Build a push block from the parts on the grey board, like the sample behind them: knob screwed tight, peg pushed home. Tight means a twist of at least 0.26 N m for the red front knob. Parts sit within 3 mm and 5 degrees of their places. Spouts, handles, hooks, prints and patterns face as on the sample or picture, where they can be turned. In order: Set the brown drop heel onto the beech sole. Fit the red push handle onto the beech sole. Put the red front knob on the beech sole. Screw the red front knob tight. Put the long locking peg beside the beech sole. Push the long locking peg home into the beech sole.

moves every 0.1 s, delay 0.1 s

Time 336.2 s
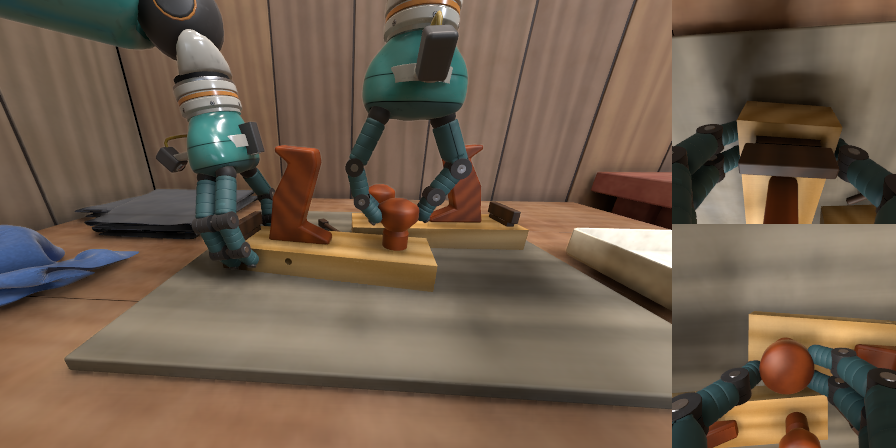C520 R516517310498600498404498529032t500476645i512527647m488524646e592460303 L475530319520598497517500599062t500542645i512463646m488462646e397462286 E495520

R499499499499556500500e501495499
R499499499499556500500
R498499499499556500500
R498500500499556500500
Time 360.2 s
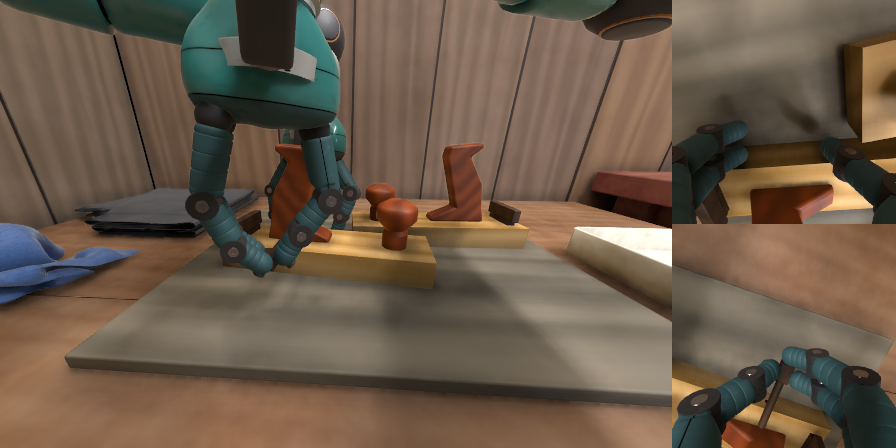C520 R486522290492600497405491470003t500489645i512507646m488511647e564468310 L491528329495598482595499468060t500539645i512462647m488462646e431466299 E495520

R496521501t500503499i500501500m500495498
R499512501t500502499m500496498e499503499
Rt500501499i500502500m500497499
hold
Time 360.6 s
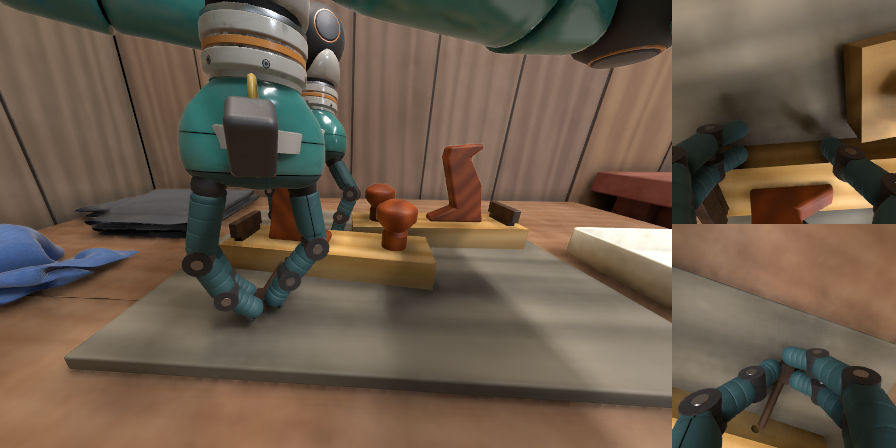C520 R484530290491600497405491469004t500488646i512507646m488511647e562473310 L491528329495598482595499468060t500539645i512462647m488462646e431466299 E495520

hold
R500499500500502500500t500505498i500498499m500495498
R500499501500505501500t500507498i500496499m500493498
R500499501500506501500t500507497m500492497 L499500498
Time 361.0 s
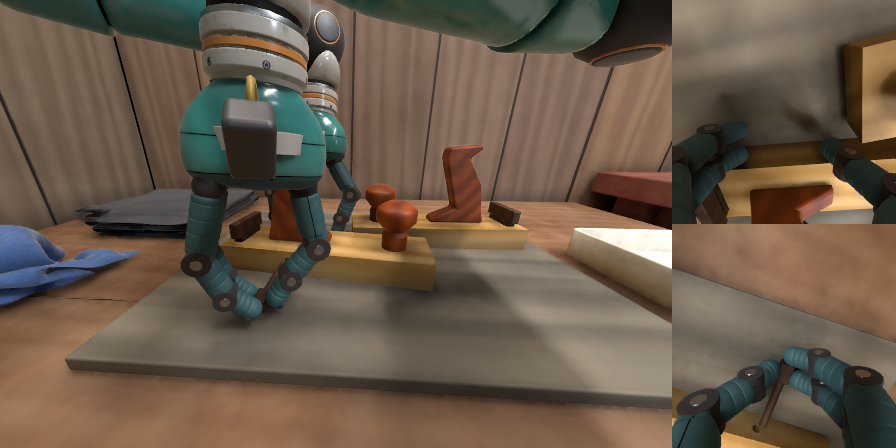C520 R484530290491600497405491471003t500489645i512507645m488511647e562473310 L491528329495598482595498468060t500539645i512462647m488462646e431466299 E495520

R500499502499506501500 L499500497500499500500
R500499504t500504498m500493497 L499500497
R502499506t500502499i500501500
R503499507501500500500t500502500i500502501m500494498 L500501498499500500500
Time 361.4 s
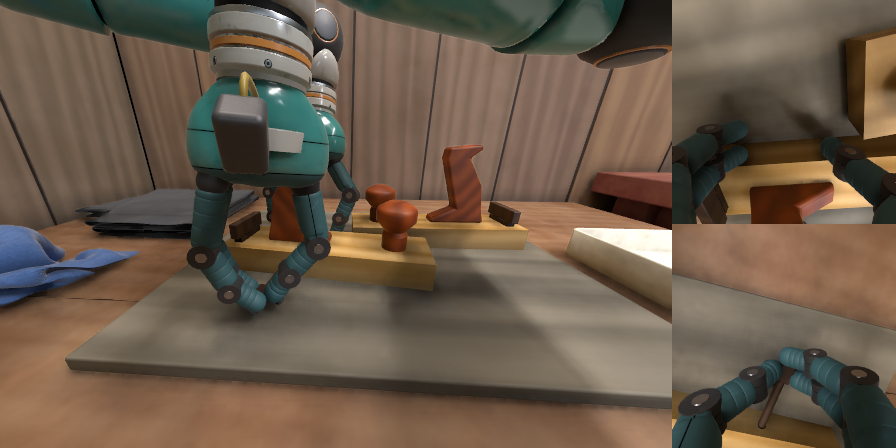C520 R484530291490599497403489477001t500490645i512505645m488512647e564473310 L490528328496598482595499469060t500539645i512462647m488462646e430466299 E495520

R503499508501501500500
R502499506m500494498
Rt500501499m500494498
Ri500501500m500495498
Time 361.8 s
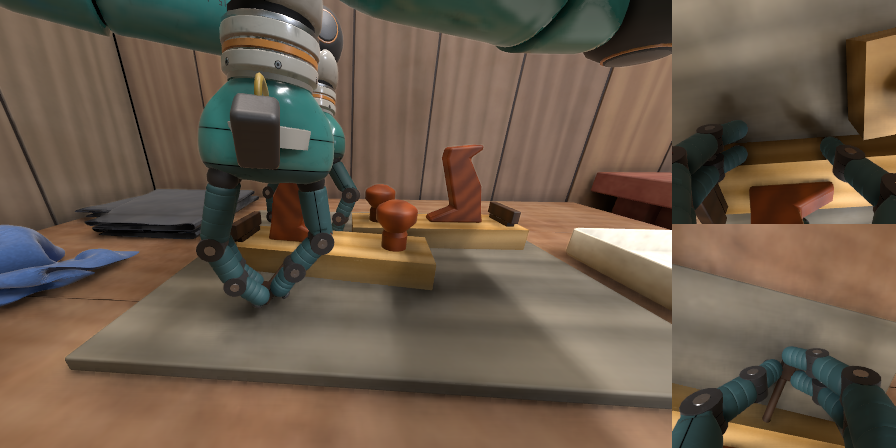C520 R485529293489599497403489478003t500490645i512507646m488513647e565473310 L490528328496598482595498469060t500539645i512462647m488462646e430466299 E495520

hold
Rt500500501m500496498 Lt500501500
R500500501t500501500m500494498 L500501499
R500500499500500500500i500499500m500494498 L500501501500500500500
Rt500501499m500498499
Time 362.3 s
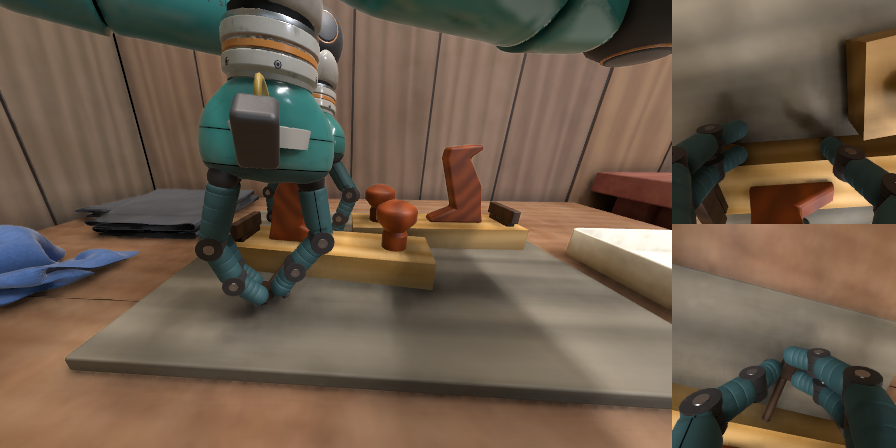C520 R485529293490599497403489478003t500489645i512508646m488512647e565473310 L490528329496598481595498469060t500539645i512462647m488462646e430466299 E495520

Rt500500499i500501500m500501500 L500500501
Rt500498499i500503500m500503500
Rt500497500i500504500m500504500
Rt500495500i500505500m500505500
Rt500494501i500508501m500505500
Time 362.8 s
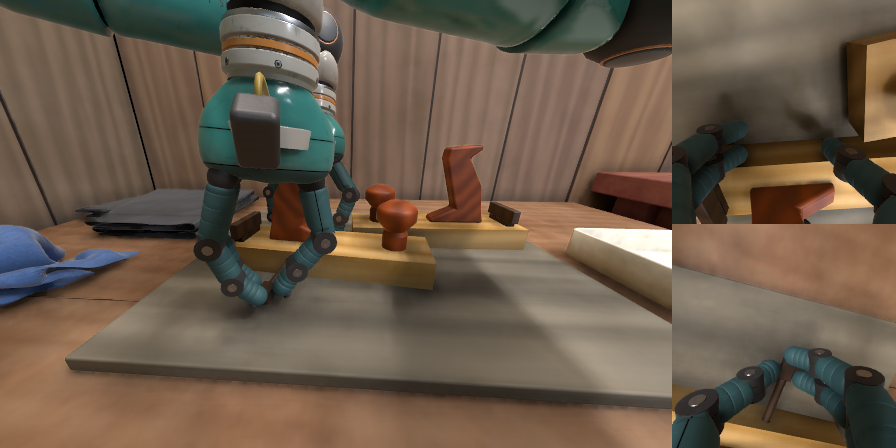C520 R485529293489599497403489478007t500488645i512509646m488515647e565473310 L490528329496598482595498469060t500539645i512462647m488462646e430466299 E495520

Rt500495501i500507501m500503500
Ri500506501
Rt500498500m500500499
hold
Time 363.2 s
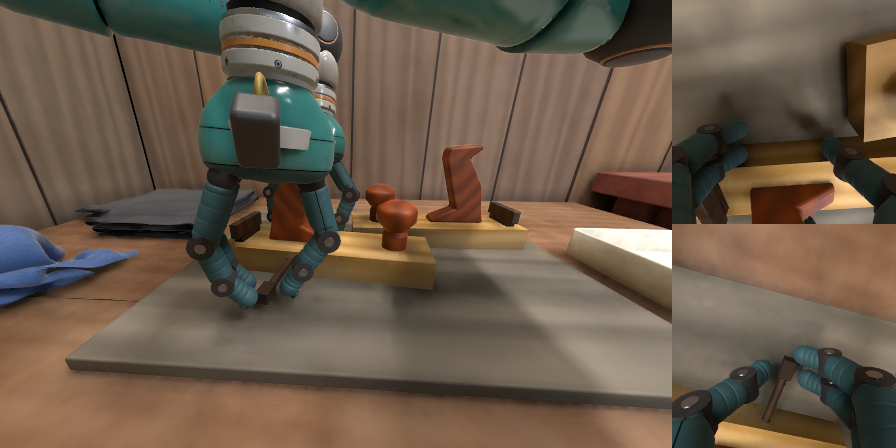C520 R485529293489599497403489478019t500482646i512517646m488519647e565473310 L490528329496598482595498469060t500539645i512462647m488462646e430466299 E495520

hold
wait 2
R499500497501502499500 L500500499
R498500493502506498500 L500499499
R497500489503510497500
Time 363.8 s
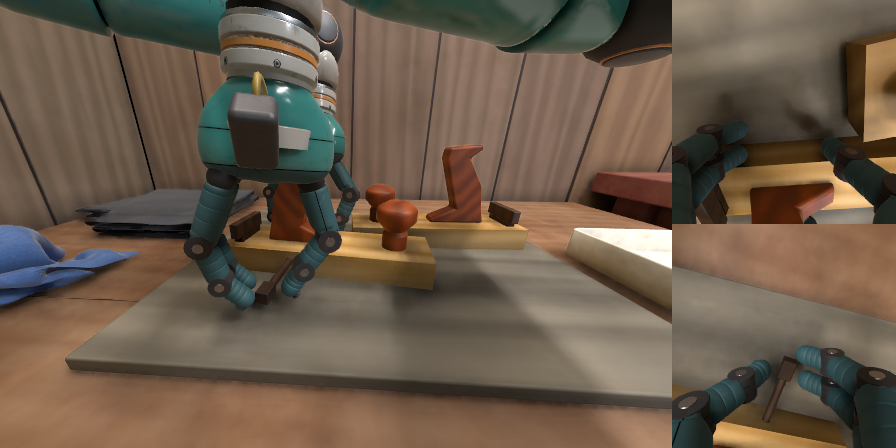C520 R485529292490600498403490480020t500481645i512518647m488519646e563472310 L491528329496598482595498469060t500539645i512462647m488462646e430466299 E495520

R497500487504513497500
R499501487505515496500
R501503488505515496500
R506505491504514496500
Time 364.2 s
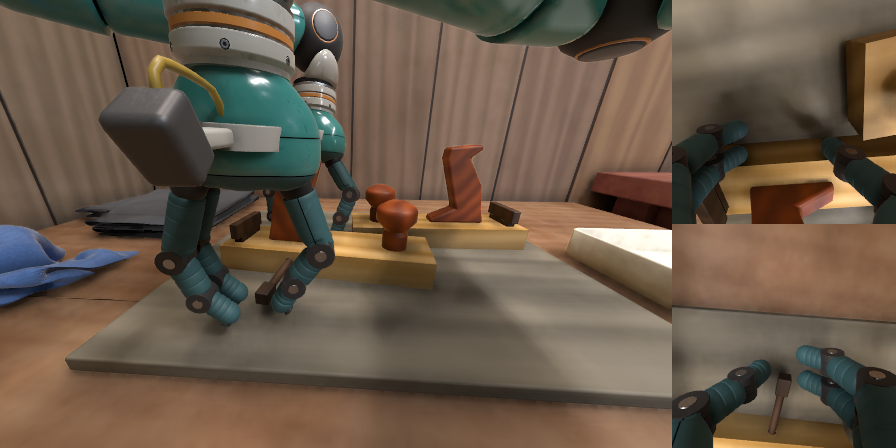C520 R484529287495600505400495496020t500481645i512518647m488519646e558471310 L490528329496598482595498469060t500539645i512462647m488462646e430466299 E495520

R509506494503512497500
R508505499502509498500
R505503503501505498500
R503501504501502499500 L500501498
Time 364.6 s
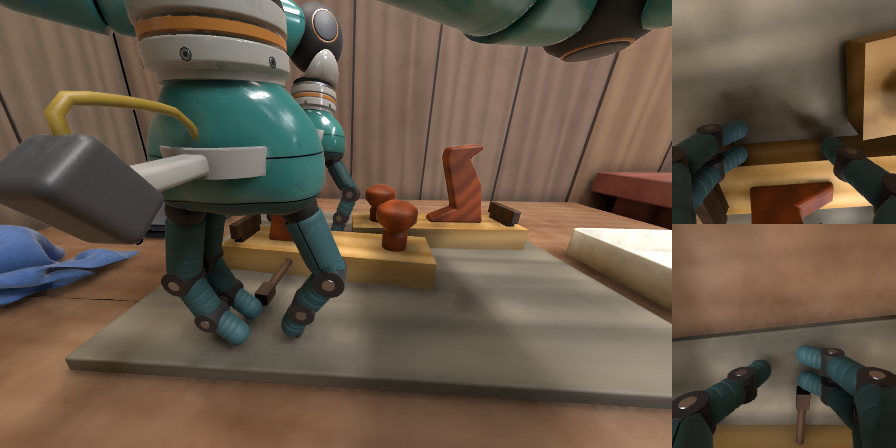C520 R487532285501600510401500515020t500481645i512518647m488519646e555472310 L491528328496598482595498469060t500539645i512462647m488462646e430466299 E495520

R501500504 L500501497499500500500
R501500503 L500501497
R501500503501501500500
R501499503m500499500
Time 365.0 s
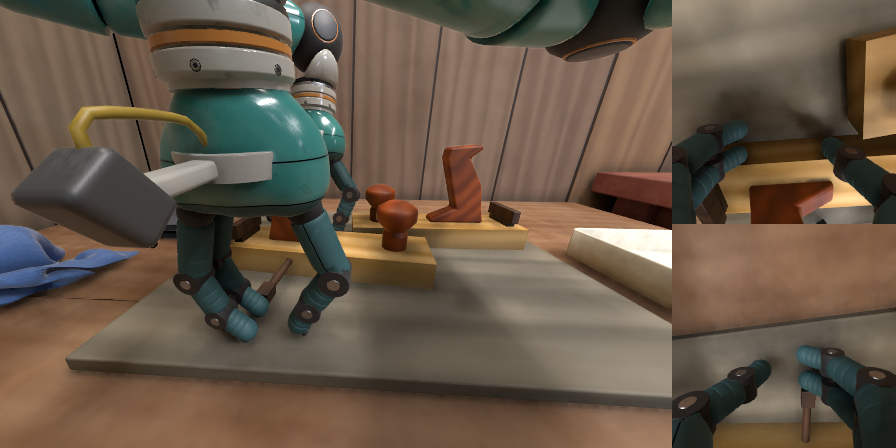C520 R488532286502599510401500515021t500481645i512518647m488519646e556472310 L491528328496598481595498470060t500539645i512462647m488462646e430466299 E495520

R500498503 Lt500499500
hold
R500499504m500499501 Lm500501500
R501499507 L500501497
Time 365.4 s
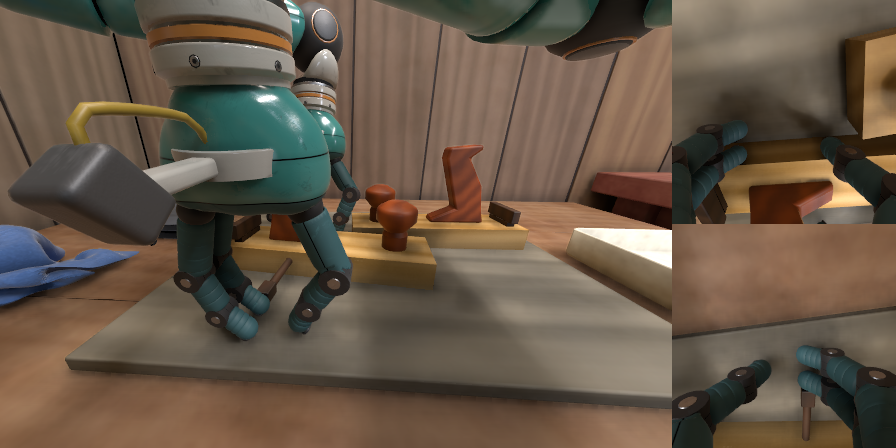C520 R488531286502599511401500516020t500481645i512518647m488519646e556471310 L491528328496598481595498470060t500539645i512462647m488461646e430466299 E495520

R502499510 L500501496
R502500512m500499500 Lt500500501m500502501
R502500513
R502499511 Lt500501500
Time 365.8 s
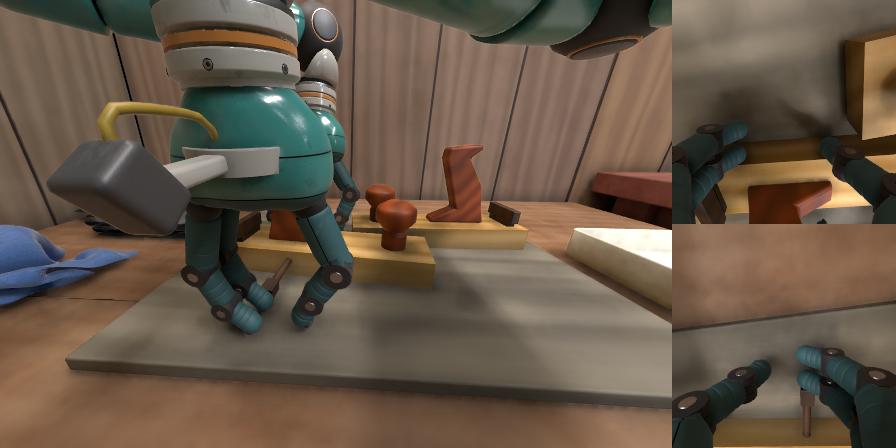C520 R488531288502599510401500515020t500481645i512518647m488518647e557471310 L491528328496598482595498470060t500538645i512462647m488461647e430466299 E495520

L500502495t500502500m500503500
hold
Rm500500499 Lm500503500
R501500506 Lt500502500m500503500
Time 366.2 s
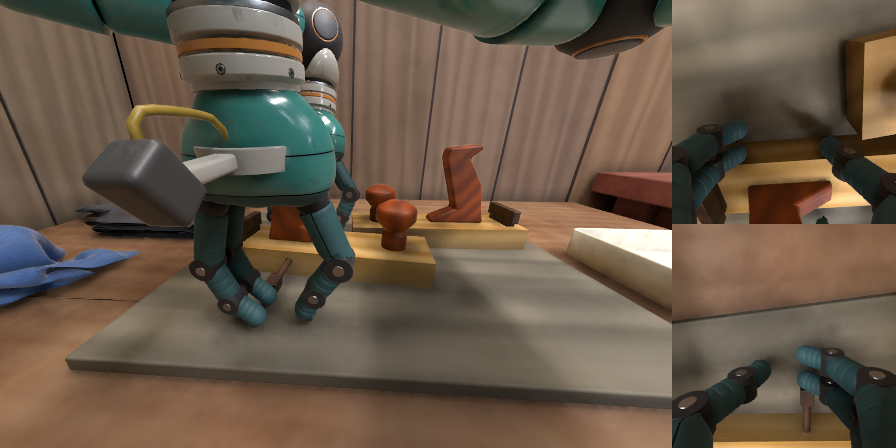C520 R488531289502599510401500515020t500481645i512518647m488518647e558471310 L491528328496598482595498470060t500538646i512462647m488461647e430466299 E495520

R501500509 L500502494498501500500
R502500512 Lm500504500
R502499513 L500502494
R502499512
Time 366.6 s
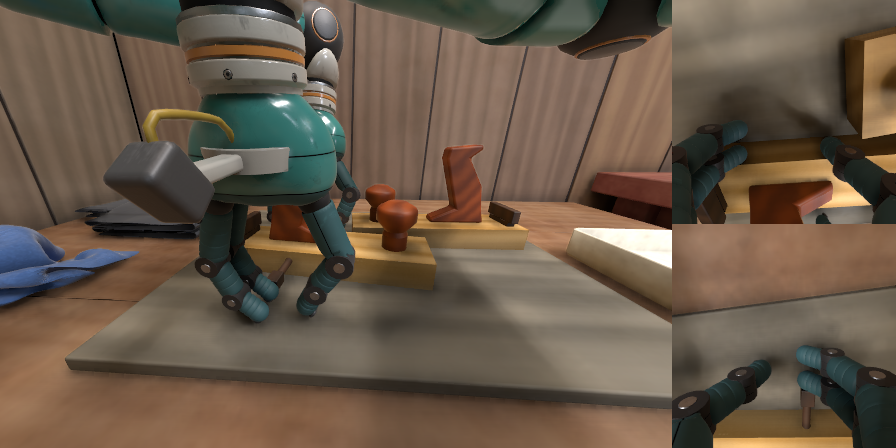C520 R489531291502599510401500515020t500481645i512518647m488518646e558471310 L491528328496598482595498469060t500539646i512462647m488462647e430466299 E495520

R502499510 Lm500503499
hold
Lm500503499
hold
Rm500500501
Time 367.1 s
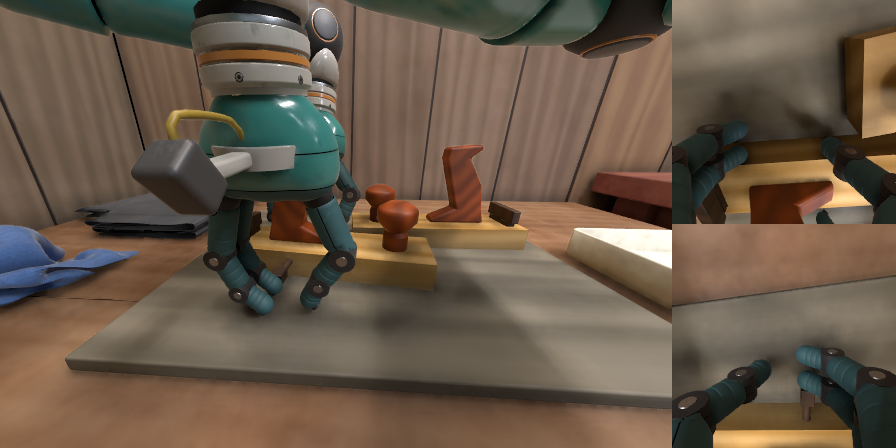C520 R489531293502599510401500515020t500481645i512518647m488518646e560471310 L491528328496598481595498469060t500539646i512462647m488462646e430466299 E495520

R501499507 L500502494
R501499509501502499500 L500502493498501501500m500504500
R502499511 L500502493
R502499512501501498500
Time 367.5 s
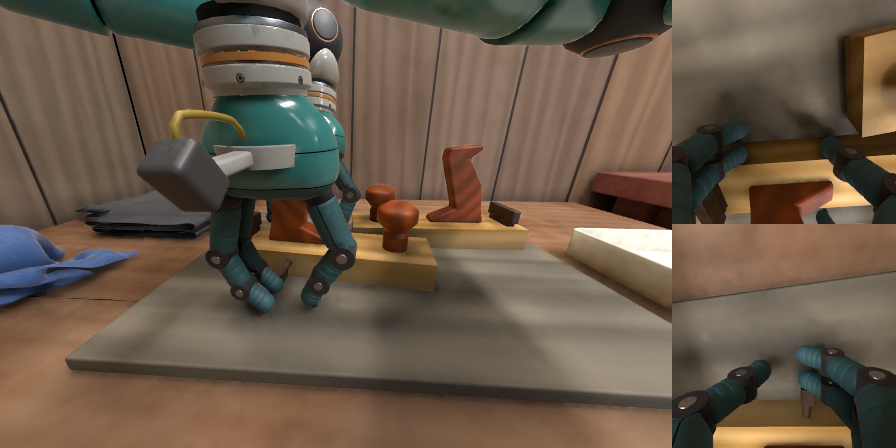C520 R489531293502599510401501515020t500481645i512518647m488519647e560471310 L491528328496598481595498469060t500539645i512462647m488462646e430466299 E495520

R502499513501501498500
R502499513 L500502494
R503499514501502498500 Lt500501500
R502499514m500499499
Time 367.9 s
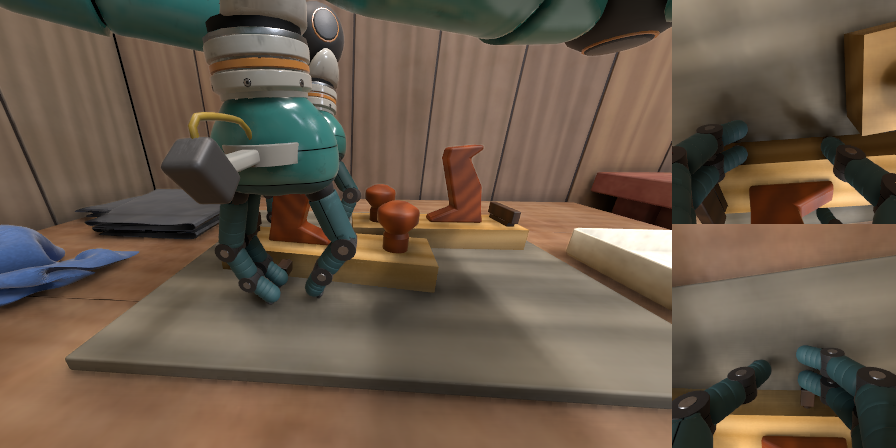C520 R490531296504599510401503515020t500481645i512518647m488519647e560470310 L491528327496598481595498469060t500539645i512462647m488462646e430466299 E495520

hold
hold
R502499509
Lm500504501
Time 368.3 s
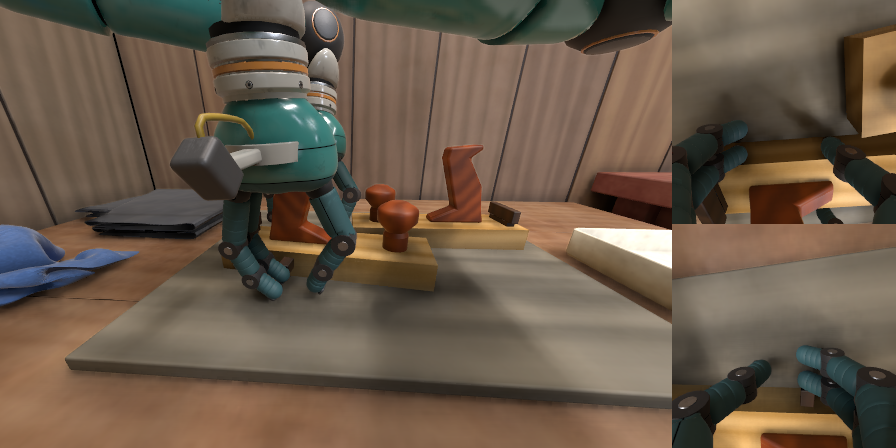C520 R490531297505599509401504515021t500481645i512518647m488519646e560470310 L491528328496598482595498469060t500539645i512462647m488462646e430466299 E495520

R502499507m500499500 L500502493
R500500502501501500500 L500502495
R498500496500500500500 L500501497499500500500m500504500
R493499494500500500500 L500501500
R488498493 L500500503500500499500
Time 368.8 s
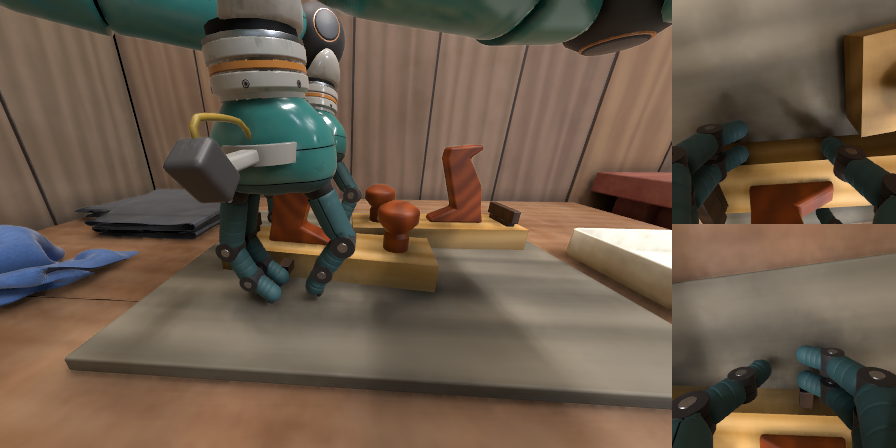C520 R489531296506599510401504514020t500481645i512518647m488518646e559470310 L491528328495598481595498469060t500540645i512462647m488463647e430466299 E495520

R491498495 Lm500500499
Rm500501500 Lt500499500m500498500
R500500500 Lm500497500
hold
R500499500 L500498501
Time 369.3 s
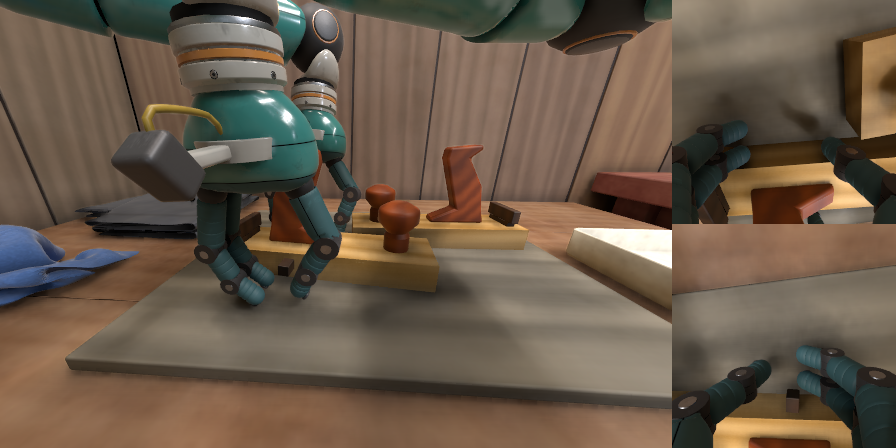C520 R486531295506599510401504514020t500481645i512518647m488518646e556470310 L491528328496598481595498469059t500540645i512462647m488464647e430466299 E495520

R500490498e499490500 L500490503m500499500
R499478496t500495500i500504500m500504500 L501479507t500504500i500496500m500495500
R497466492t500487500i500513500m500512500 L500469511501500500500t500505500i500495500m500494500
R495458489t500479500i500521500m500520500 L499463514m500495500
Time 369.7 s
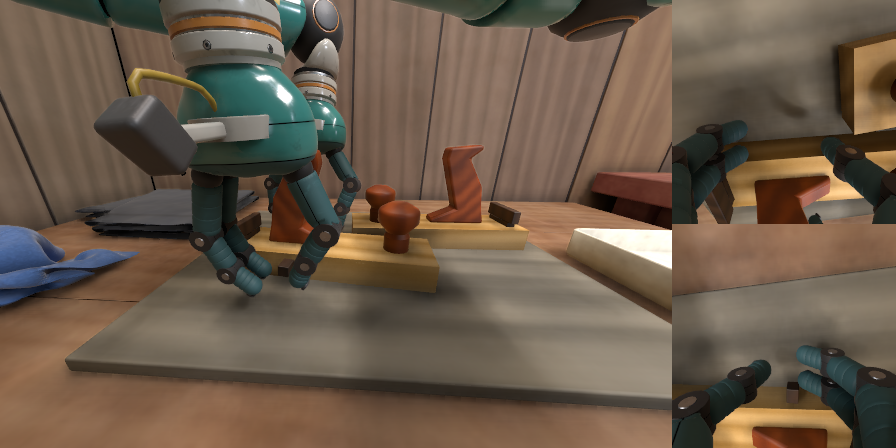C520 R486524294505599510401504515024t500479645i512520647m488520646e555465310 L491522330496598481595498469063t500541645i512461647m488461647e432462299 E495520

R492452486t500480500i500521500m500521500e487468497 L497455517
R491452484e487456494 L495452518
R493460486e490460493 L495459515i500499500
R495471490m500503500 L497471511
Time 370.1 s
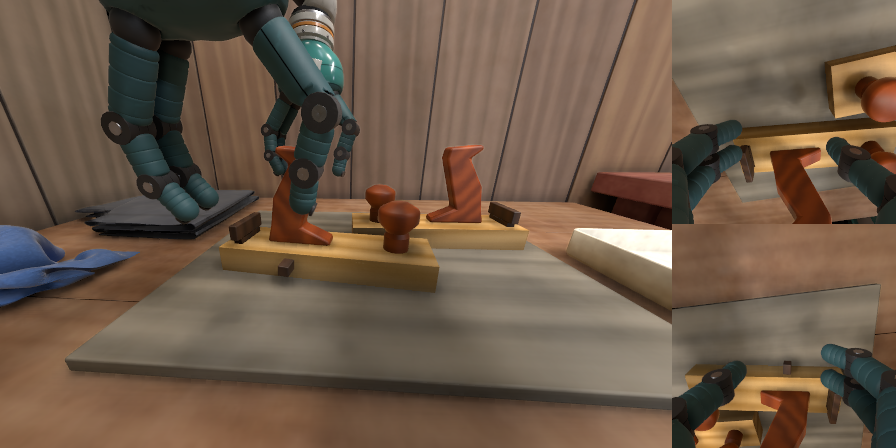C520 R483504287505599510401504515066t500458646i512541647m488541646e550449308 L489503337497598482595497469069t500544645i512458647m488457647e437453299 E495520

R498485495 L499485506
R499495499
hold
R500500500
